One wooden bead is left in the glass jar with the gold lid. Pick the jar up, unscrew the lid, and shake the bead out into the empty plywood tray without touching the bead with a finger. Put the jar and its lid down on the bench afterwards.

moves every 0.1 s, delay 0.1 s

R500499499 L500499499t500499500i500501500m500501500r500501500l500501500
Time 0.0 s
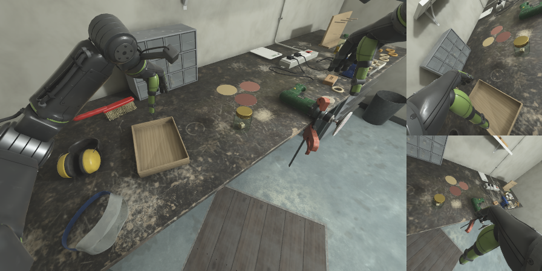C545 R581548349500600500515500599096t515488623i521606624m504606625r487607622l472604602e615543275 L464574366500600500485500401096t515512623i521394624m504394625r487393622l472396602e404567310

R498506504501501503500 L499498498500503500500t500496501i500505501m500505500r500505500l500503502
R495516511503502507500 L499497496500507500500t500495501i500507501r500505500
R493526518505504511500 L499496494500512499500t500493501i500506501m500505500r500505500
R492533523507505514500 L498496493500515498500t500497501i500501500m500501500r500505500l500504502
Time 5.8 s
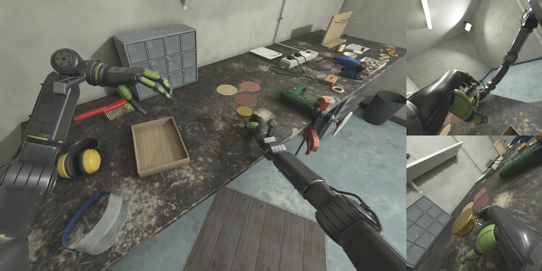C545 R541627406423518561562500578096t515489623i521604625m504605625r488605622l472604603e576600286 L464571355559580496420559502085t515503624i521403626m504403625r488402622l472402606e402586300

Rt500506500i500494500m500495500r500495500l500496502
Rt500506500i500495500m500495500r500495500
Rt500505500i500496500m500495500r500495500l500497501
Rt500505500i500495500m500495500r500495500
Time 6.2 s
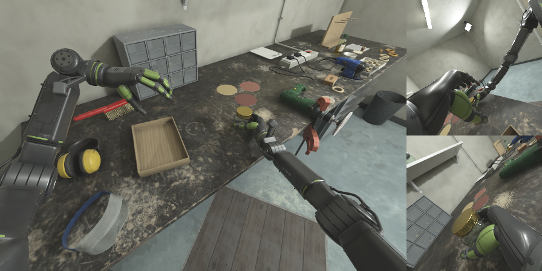C545 R541627406423518561562500578084t515498624i521595625m504598625r488598622l472599605e576600286 L464571355559580496420559502085t515503624i521403626m504403625r488402622l472402606e402586300

Rt500506500i500495500m500495500r500495500l500499501
Rt500505500i500501500m500495500r500495500l501490503
Rt500505500m500495500r500495500l501486503
Rt499500500m500495500r499500500
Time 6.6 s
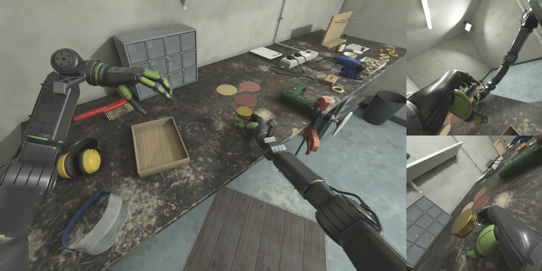C545 R541627406423518561562500578073t515503624i521592625m504592625r488592622l472594607e576600286 L464571355559580496420559502085t515503624i521403626m504403625r488402622l472402606e402586300

Rm500495500r500501500l500498501
Rt500501500m500495500
Rt500503500m499500500r501500500l500501501
Rt501516501i500493501m500498500r500498500l500499500
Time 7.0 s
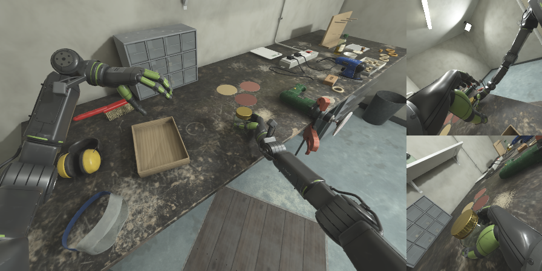C545 R541627406423518561562500578074t515501624i521594625m504587625r487592622l472588609e576600286 L464571355559580496420559502085t515503624i521403626m504403625r488402622l472402606e402586300

Rt501528499i500487501m500494499r500497500l500498500
Rt501534496i500484500m501490498r500496500l500497501
Rt500532496m500488498r500495500
Rt500532496i499487500m500487499r500494500l501495501
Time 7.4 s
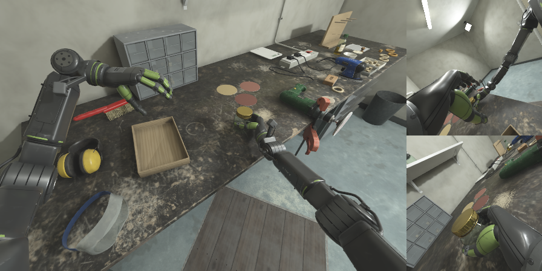C545 R541627406423518561562500578067t517506625i521589626m504588625r488591621l472589609e576600286 L464571355559580496420559502085t515503624i521403626m504403625r488402622l472402606e402586301

Rt499532496l501496501
hold
Rt497532495m501488498
hold
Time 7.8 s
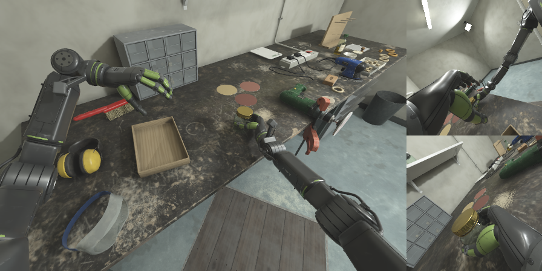C545 R541627407423518561562500578067t518506625i520588626m504587625r487590621l472588609e576600286 L464571355559580496420559502085t515503624i521403626m504403625r488402622l472402606e402586301

R500494498500499500500 L501500499502503499500
R499487497499498499500 L502501498506509496500
R497479495498495496500 L503501497510513494500
R493476492497490492500 L504502496512515494500
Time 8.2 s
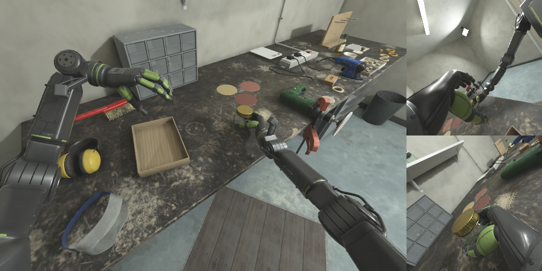C545 R540624406422520559561500580067t516506624i520588626m504587625r487590621l472588609e577600286 L464571355562578495423562512085t515503624i521403626m504403625r488402622l472402606e404587301

R489475489495487489500t497532496i501488500r501495500l502497500 L504502497512515495500
R487478485494487489500 L504502497512514496500
R483480481494487489500 L504503497512514498500
R480482477494487488500 L504504497512514499500e507488510
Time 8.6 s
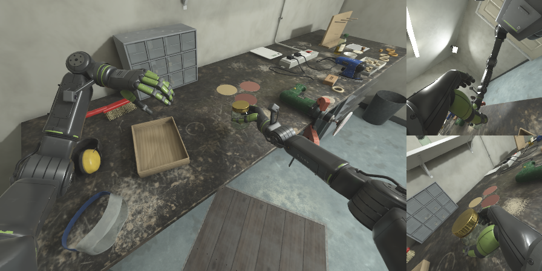C545 R535616401417536543545498589067t515506624i521587626m504587625r488590621l472588609e589588288 L465573354566575495432562539085t515503624i521403626m504403625r488402622l472402606e409587305

R477481473494487488500 L505504498512514499500e502483509
R473483470494486488500 L505504498513514499500e500481509
R468484466494486488500 L506504498513514499500e503483509
R465485463495487488500 L506505498513514499500e505484509
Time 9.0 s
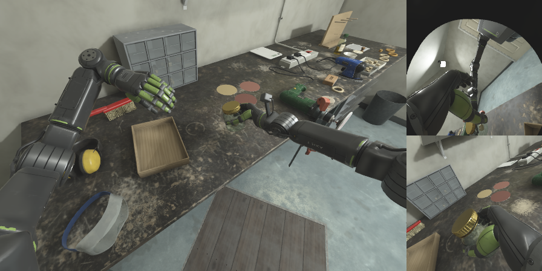C545 R525610389418553523527500596067t515505624i521587626m504587625r488590621l472588609e596569291 L468575354566575495444554564085t515503624i521403626m504403625r488402622l472402606e411581308

R463487461495487489500 L506505498512513499500e506486508
R462487461495487490500 L506505498511513500500e508487508
R462489460495488490500 L506505497510512500500e507488507
R461490460495489491500 L506505498510511499500e506488507
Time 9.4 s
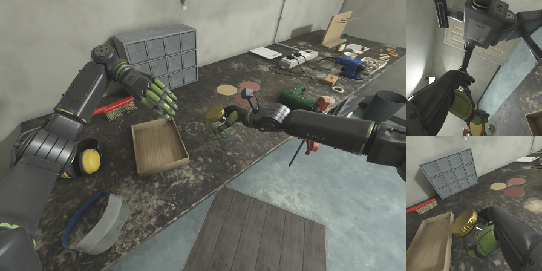C545 R510606373425567504510505599067t515505624i521587626m504587625r488590621l472588609e596558293 L470578354566575495459542581085t515503624i521403626m504403625r488402622l472402606e412575312

R464491463496491492500 L506504498509510499500e506490505
R468493466497492493500 L505504498508509500500e506491505
R472494471497493494500 L505504498507507500500e504492504
R477496475497494495500 L504503498505506500500e504494503
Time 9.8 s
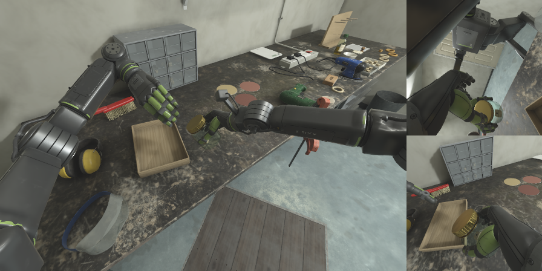C545 R495604358434575491498510599067t515505624i521587626m504587625r488590621l472588609e592551296 L472580354566575495472531591085t515503624i521403626m504403625r488402622l472402606e414571314

R484496482498496497500 L503501498503504500500e503495502
R493497491 L502500499
R499497497500499500500 L501499499501500500500
hold
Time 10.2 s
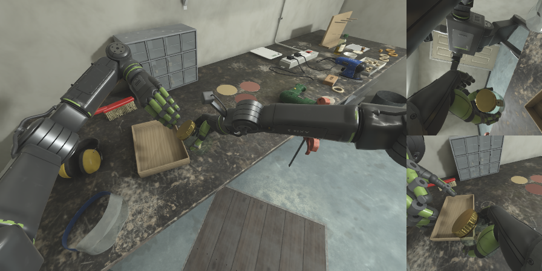C545 R489603352438577486493513599067t515505624i521587626m504587625r488590621l472588609e588548298 L473581354566575495477527593085t515503624i521403626m504403625r488402622l472402606e415569314

hold
hold
hold
R502499499 L501498498
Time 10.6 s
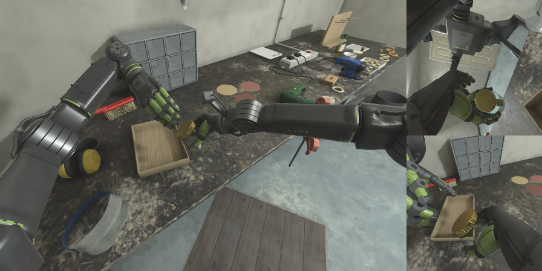C545 R489603352438577486493512599067t515505624i521587626m504587625r488590621l472588609e588548298 L473581354566575495477527593085t515503624i521403626m504403625r488402622l472402606e415569314

L502498498
R501498499
hold
hold
L509506497500500503500
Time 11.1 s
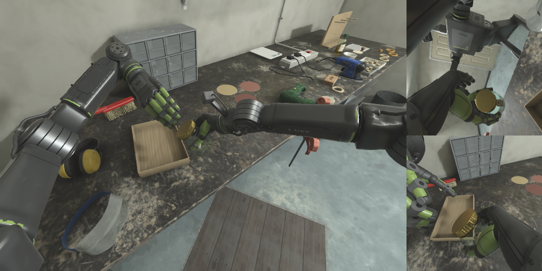C545 R490603352438577486493513599067t515505624i521587626m504587625r488590621l472588609e588548298 L473581354566575495477527593085t515503624i521403626m504403625r488402622l472402606e415569314

L517513497500500506500
L521516497501500507500
L520515497501500506500e509499504
L516515497500500504500e506497503
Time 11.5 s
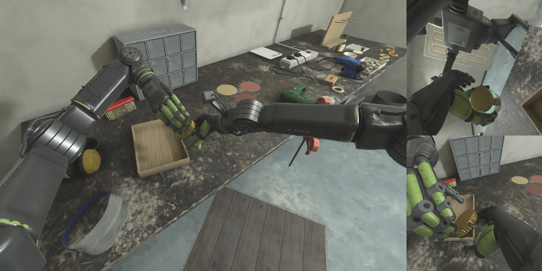C545 R490603352438577486493513599067t515505624i521587626m504587625r488590621l472588609e588548298 L480587353560580495475525594085t515503624i521403626m504403625r488402622l472402606e418570315

L511512497e504499502
L506507498
R501499499 L502502498
hold
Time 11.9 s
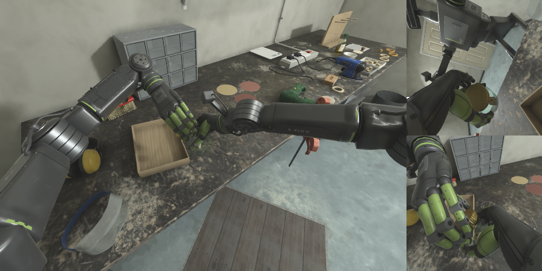C545 R490603352438577486493512599067t515505624i521587626m504587625r488590621l472588609e588548298 L483592353558581495474524593085t515503624i521403626m504403625r488402622l472402606e419570316

hold
L498498499t500495500i500503500m500505500r500505500
L496498500
L497499500t500495500i500503499m500505500r500505500
Lt500495500i500503499m500505500r500505500
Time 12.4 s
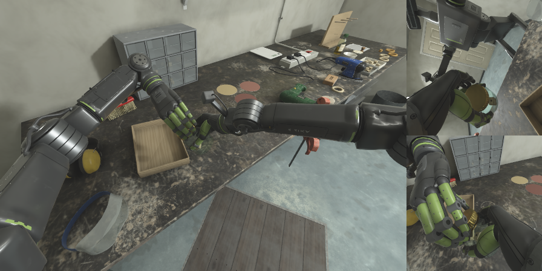C545 R490603352438577486493512599067t515505624i521587626m504587625r488590621l472588609e588548298 L482591353558581495474524593078t515499624i521405626m504407625r488406622l472402606e418570315

Lt500495500i500504500m500505500r500505500
Lt500495500i500506500m500505500r500505500
Lt500496500i500506500m500505500r500505500l500497499
Lt500496500i500505500m500499500r500505500
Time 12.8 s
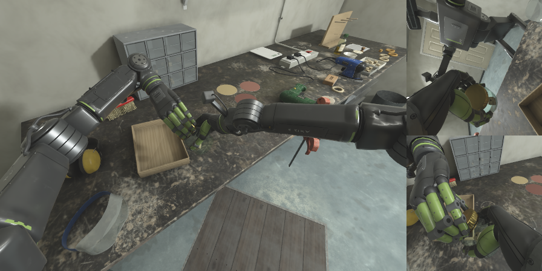C545 R490603352438577486493513599067t515505624i521587626m504587625r488590621l472588609e588548298 L482592353558581495474524593067t515494624i521411625m504412625r488412622l472402606e418570315

Lt500496500i500506500m500499500r500505500
Lt500496500i500503500m500502500l500501500
Lt501484499i500509500m500506500l500501501
Lt502472496i500515499m500509499l500502501
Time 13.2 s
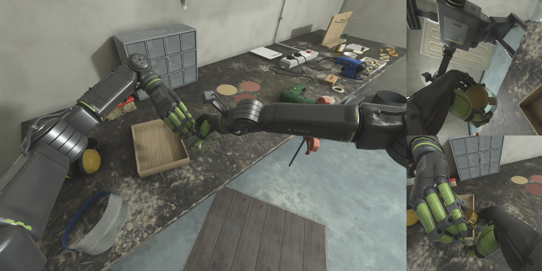C545 R490603352438577486493513599067t515506624i521587626m504587625r488590621l472588609e588548298 L482592353558581495474524593063t515491624i521414625m504412625r488418622l472401605e418570315

Lt502469495i499518499m500510499l500502501
Lt502469494i499520498m500512498r500503500l500501500
Lr500505500l500501500
Ll500502501
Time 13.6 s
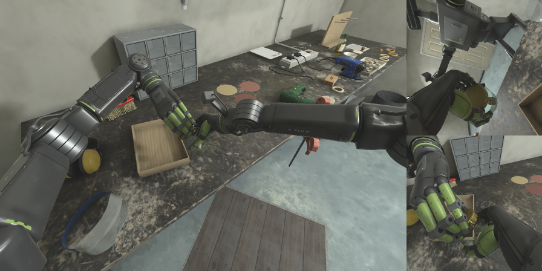C545 R490603352438577486493513599067t515505624i521587626m504587625r488590621l472588609e588548298 L482592353558581495474524593060t516488625i521415625m504413625r488419622l472405607e418570315

Ll500503501
hold
Lt501476496i499515499m500509499
Lt500492500i500505500m500503500r500501500l500499500
Lt500501500i500499500m500499500r500499500l500498499
Lt500503500i500497500m500497500r500496500l500496498
Lt500504500i500495500m500495500r500494500l500495498
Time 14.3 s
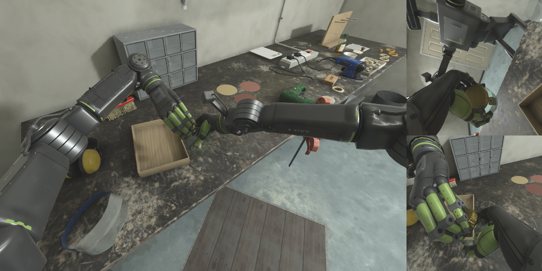C545 R490603352438577486493513599067t515505624i521587626m504587625r488590621l472588609e588548298 L482592353558581495474524594063t516491625i521413625m504412625r487419622l473408608e418570315

Lt500507500i500495500m500495500r500492500l499496498
L501498498t500504500i500498500m500499500l499500500
L503497498i500501500m500503500l500504501
L504496498l501504502
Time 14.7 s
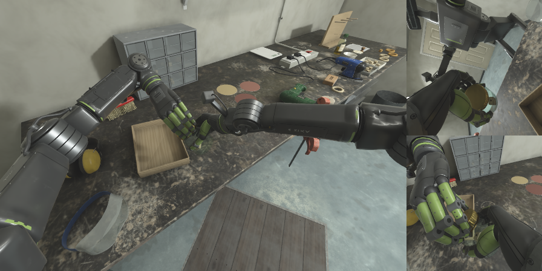C545 R490603352438577486493512599067t515505624i521587626m504587625r488590621l472588609e588548298 L482591353558581495474524593073t516496625i521409625m504408625r487410622l472406607e418570315

Lt499500500l500501501
L502498499
hold
hold
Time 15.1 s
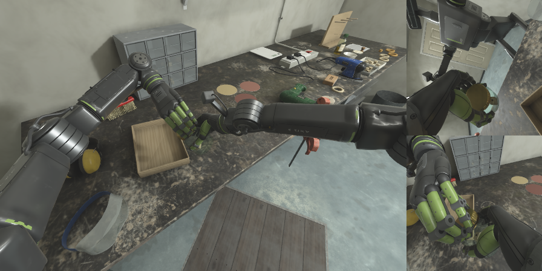C545 R490603352438577486493512599067t515505624i521587626m504587625r488590621l472588609e588548298 L483591353558581495474524593071t515496625i521410625m504411625r487410622l472409609e419570316

Lt500497500i500505500m500505500r500505500l500505501
Ll500505501
Lt500497500i500505500m500505500r500505500l500503500
Lt500497500i500499500m500501500r500505500l500499499
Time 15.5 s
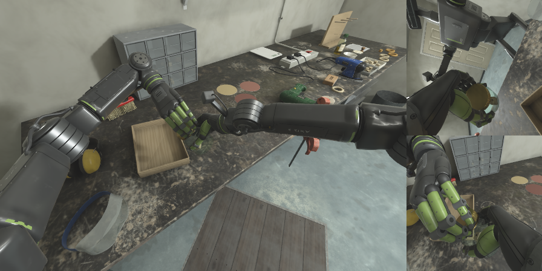C545 R490603352438577486493513599067t515505624i521587626m504587625r488590621l472588609e588548298 L483591353558581495474524594065t515494625i521414625m504414626r487415622l473417611e419570316

Lt500495500i500503500m500501500l499500498
Lt501483499i499510500m500505499
Lt502472497i499517499m500509499
Lt502470495i499518498m501510498
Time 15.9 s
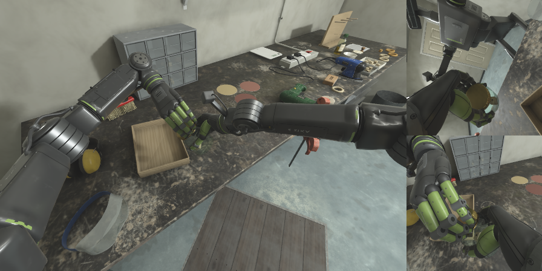C545 R490603352438577486493513599067t515505624i521587626m504587625r488590621l472588609e588548298 L483591353558581495474524593062t515492625i521414626m504415625r487419622l472418609e419570316

Lt503469495i500520498m501512498r500503500l500502500
hold
Li499520498
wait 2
L501499498497496501500
L501499498494491501500
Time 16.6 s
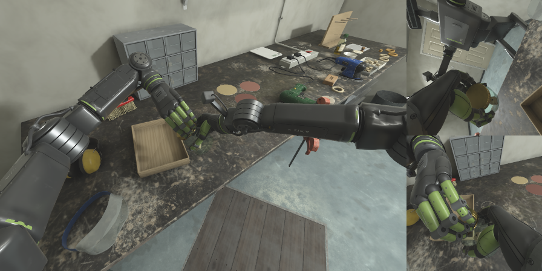C545 R490603352438577486493512599067t515505624i521587626m504587625r488590621l473588609e588548298 L483591353558581495474524593061t515491625i521415625m504416625r487421622l472419609e419570316

L501499498492488501500
L501499498492488500500
L501499499491488500500t508469495
L502499499491488501500
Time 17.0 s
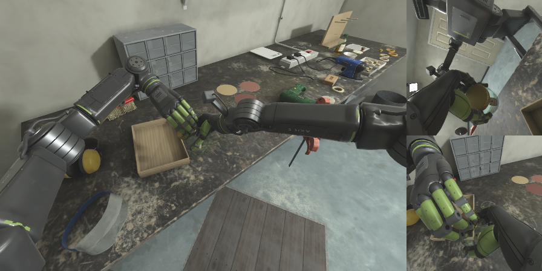C545 R490603352438577485492513599067t514505624i521587626m504587625r488590621l472589609e588548298 L483591353558581495461533586060t510490624i523416626m505415625r487421622l472419609e416572314

L502498499492487501500t512469495m499513498
L501498499492487500500t514469495
Rt502532496i499489500m501488499 L501498499491487500500
L501499499491486501500t517469495
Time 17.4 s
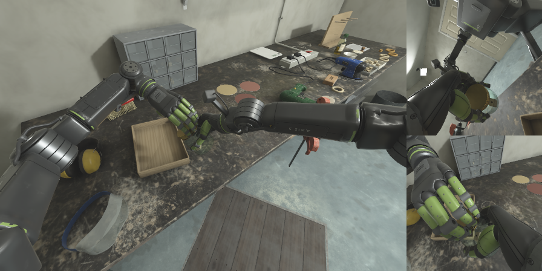C545 R490603352437576484492514599067t513505624i521587626m504587625r488590621l473589608e588548298 L483591353558581495448542574059t508490624i524416626m505415625r487421622l472419609e412575311

L501499500491486501500t519469495e488502493
L501499500490486501500
L501499499490486501500t521469494i495519497m499513498
Rt504531496i499489500m501491498r500495500l500494502 L500501499491487501500
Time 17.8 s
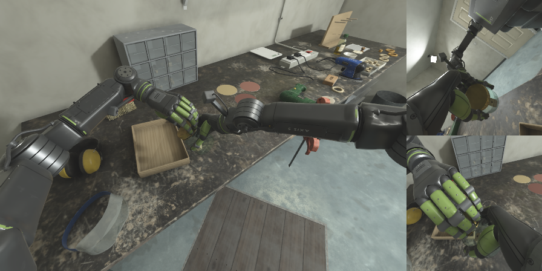C545 R489603352438576483491514599064t513507624i521587626m504586626r488590622l473590608e588548298 L484591353558581495436550559059t508490624i524416626m505415625r487421622l472419609e408576309

L500501499494491501500t521468494m499513498
L500501499t519468494r500505499
R501496499t502528497i500487501r500495500 Lt505471495
Lt494477495m501514497r502507499
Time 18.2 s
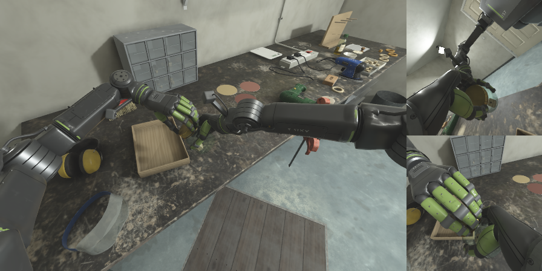C545 R490603352438577484492514599061t516510624i520588625m505584625r488588622l472590609e588548298 L484591352559581494431554548053t529484624i521418625m502415625r487421622l472419609e405577306

Lt495483497i498513499m501511498r501505499
Rt499527497i500484500m500492499 Lt498494500i499504500m500503500r500502500
Lt502500500i500498500m500498500r500499500l500499500
Lt502502500i500496500m500496500r500496500l500496500
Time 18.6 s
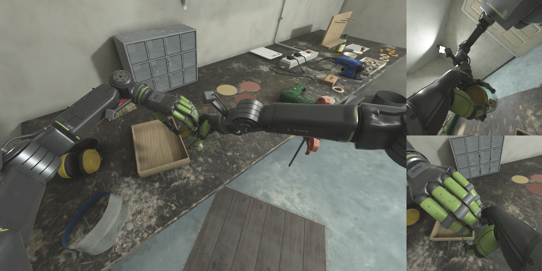C545 R490603352438577485493513599062t517509624i520589626m504584625r487588622l472590609e588548298 L484591352559581494430554547054t529486624i521418625m502415625r486421622l472419609e404577306

Lt502504500i500495500m500495500r500495500
Rt498528496i500487500 Lt494519500i499484500m501485500r501486501l500484497
Lt489517500m502484499r501483499
Lt488512500m502491500r501489499
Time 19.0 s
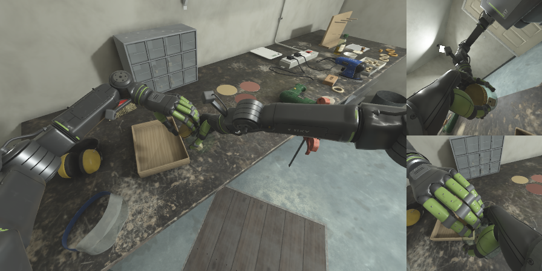C545 R490603352437577485493513599061t517509624i520587625m504584625r487587622l472589609e588548298 L484591353559581495430554546070t529493625i521408625m502406626r486413622l472411609e404577306

Lt492503500i500501500m501503500
Lt495500499i500503500m500506500
Lt497499500m500505500
Rt497528497l502496501 Lt498500500
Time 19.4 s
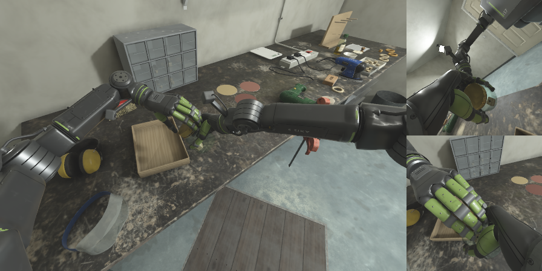C545 R490603352438577486493512599061t516509624i520586625m504584625r487587622l472589609e588548298 L484591353558581495430554546087t517504625i521402625m504401625r487402621l472404606e404577306

hold
L500497499501500500500
L495491499504505499500
L490485499508510498500
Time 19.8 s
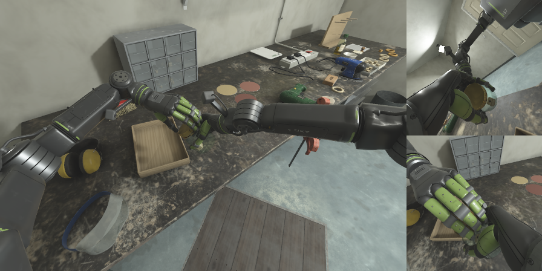C545 R490603352438577486493512599061t515508624i520586625m504584625r487587622l472590609e588548298 L484591353558581495430554547086t515504625i521402625m504403625r487402621l472404606e404577306

L489484500509512497500
L490486500509513497500
L491489500510513497500
L493492499510513497500
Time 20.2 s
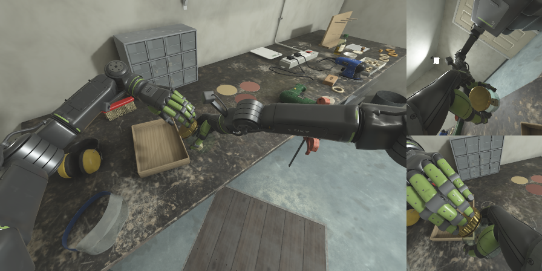C545 R490603352438577486493512599061t515508624i520586625m504584625r487587622l472590609e588548298 L479585353561579495441549564086t515504625i521402625m504403625r487402621l472404606e407574309

L494495499509513497500
L496498499509513497500
L499499499510513497500e512492508
L500499499510513497500
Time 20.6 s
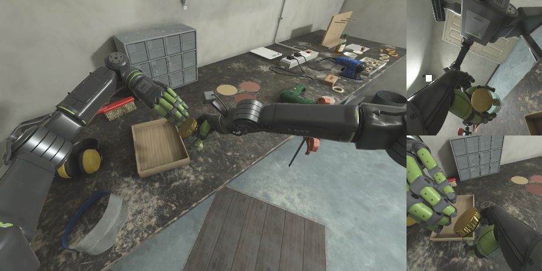C545 R490603352438577486493512599061t515508624i520586625m504584625r487587622l472590609e588548298 L476583353564577494457542580086t515504625i521402625m504403625r487402621l472404606e411572312

L501499499510513497500
L501500499509512498500
L501499498505507499500
L501498498502503500500
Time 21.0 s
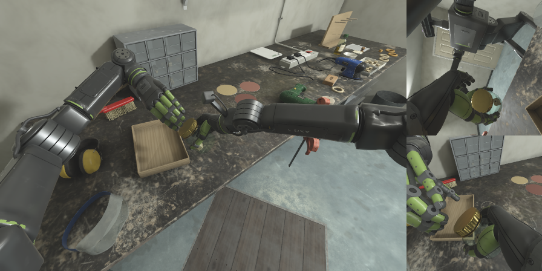C545 R490603352438577486493512599061t515508624i520586625m504584625r487587622l472590609e588548298 L476584354566575493475530592086t515504625i521402625m504403625r487402621l472404606e416569314

hold
hold
L511506500499500500500
L521513501498501500500
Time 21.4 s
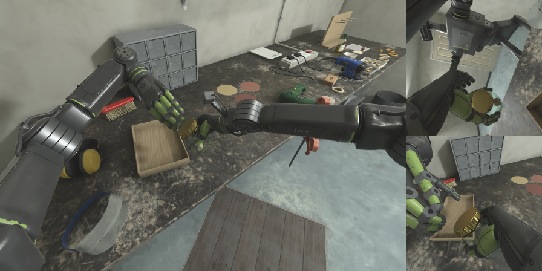C545 R490603352438577486493512599061t515508624i520586625m504584625r487587622l472590609e588548298 L476583354566575492478529593086t515504625i521402625m504403625r487402621l472404606e416569315

L523516500
L518513498499501500500
L510507497
hold
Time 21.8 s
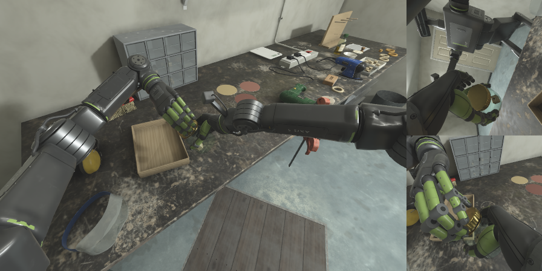C545 R490603352438577486493513599061t515508624i520586625m504584625r487587622l472590609e588548298 L484590354566574490479531593086t515504625i521402625m504403625r487402621l472404606e422572316

hold
hold
Lt500496500i500506500m500505500r500505500l500505502
hold
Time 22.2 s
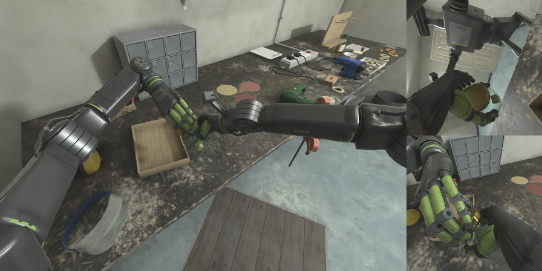C545 R490603352438577486493512599061t515508624i520586625m504584625r487587622l472590609e588548298 L485590354566574489480531593086t515504625i521402625m504403625r487402621l472404606e423572316

Lt500496500i500506500m500505500r500505500l500505502
Lt500496500i500506500m500505500r500506500l500505501
Lt500496500i500506500m500505500
Lt500496500i500506500m500505500r500505500l500504500
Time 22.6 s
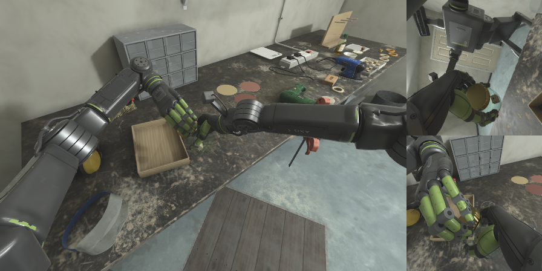C545 R490603352438577486493512599061t515508624i520586625m504584625r487587622l472590609e588548298 L485590354566574489480531593073t515499625i521410625m504410625r487409621l473412609e423572316

Rt500529497i501489501 Lt500496500i500501500m500505500r500505500l500504500
Lt500496500m500505500r500505500
Lt500496500m500501500r500505500l500503500
Lt500496500r500505500l500503500
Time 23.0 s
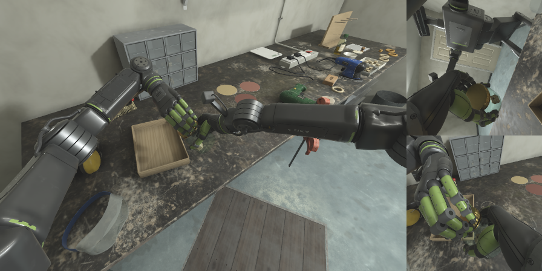C545 R490603352438577486493513599062t515509624i521587626m504584625r487587622l472590609e588548298 L485590354566574489480531593065t515494625i521413625m504415625r487415621l473417610e423572316

Lt500495500i500504500m500502500l500500499
Lt501483499i500511500m500507499
Lt501472496i500517499m500510498
Lt502470495i500518499m500511498l500499500
Lt502468494i499520498m500513498r500502500l500502500
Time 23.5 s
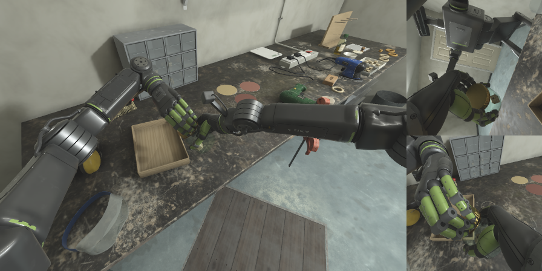C545 R490603352438577486493513599062t515508624i521587626m504584625r488587622l472590609e588548298 L485590354566574489480531593060t515490625i521414625m504415625r487421621l473418609e423572316

Lr500503500
hold
Lm501513498
hold
Rt499522498i500490500m500495499r500497500l500497501
Rt500507500i500497500m500498500r500499500l500499500
Rt500499500i500501500m500501500r500501500l501500500
Rt500497500i500504500m500503500r500503500l500503499
Rt500496500i500505500m500505500r500505500l500504499
Rt500488501i500513500m500515500r500512500l500509496
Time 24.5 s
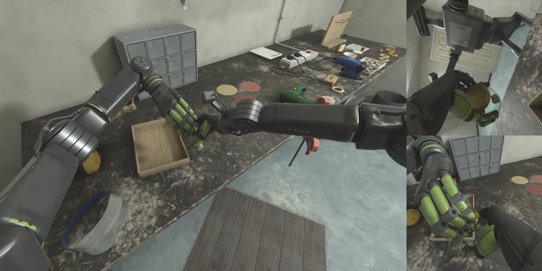C545 R490603352438577486493513599069t515505624i521591625m504586626r487590622l472593608e588548298 L485590354566574489480531593060t515490625i521414625m504415625r487423621l473420609e423572316

Rt500487500i500513499m500512499r500508500l500506497
Rt500493499i500504499m500507499l500503499
Rt500501500i500496500
R504496498499502501500
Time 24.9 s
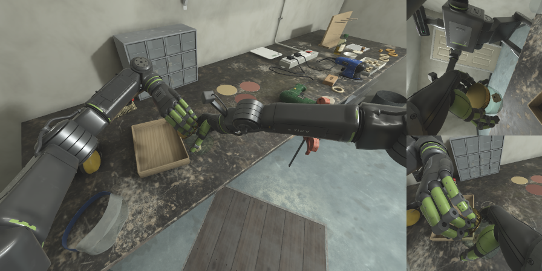C545 R490603352438577486493512599092t515493624i521601625m504599625r487599622l473598606e588548298 L485590354566575489479531593060t516490625i521414625m504416625r487423621l473420609e423572316

R508493498498503502500
R509491499497503502500
R508493499497502502500
R505495499
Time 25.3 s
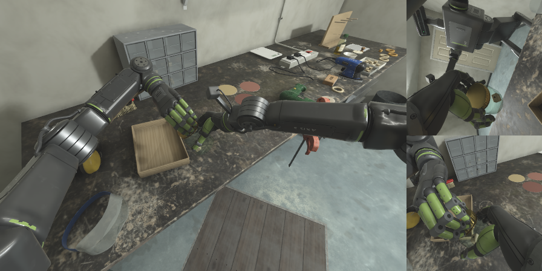C545 R492600352435575486496516599088t515495625i521598625m504599625r487599622l472599605e590547297 L485590354566575489480531593060t516490625i521414625m504416625r487423621l473420609e423572316

hold
hold
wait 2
R499502498499502504500t500504500i500495500m500494500r500496500l500498501
R498505498498504508500
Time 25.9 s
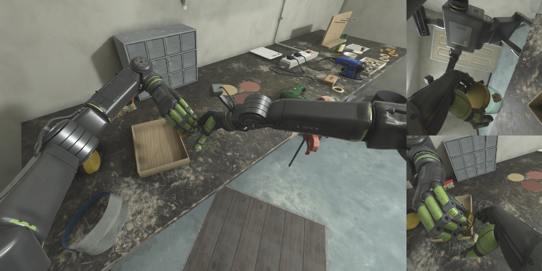C545 R493600352435574485497517599088t515495625i521598625m504599625r487599622l472599605e591547296 L485590354566575489480531593060t516490625i521414625m504416625r487423621l473420609e423572316

R499504498498503507500t500504500i500495500m500494500r500496500
Rt500504500i500495500m500495500r500496500l500498501
Rt500504500i500495500m500495500r500496500l500498501
Rt500504500i500499500m500500501r500496500l500497501
